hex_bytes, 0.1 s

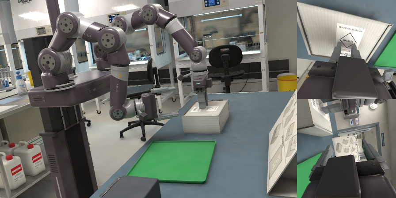R 59 295 1129, 99 1 10, 1 -100 0, 94. L 195 362 1269, 1 100 0, -40 0 -92, 34. Base. Camera 461, -3 23 97, 99 14 0

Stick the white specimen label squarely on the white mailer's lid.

8008008008008008000007A080280E800800800A48800800800
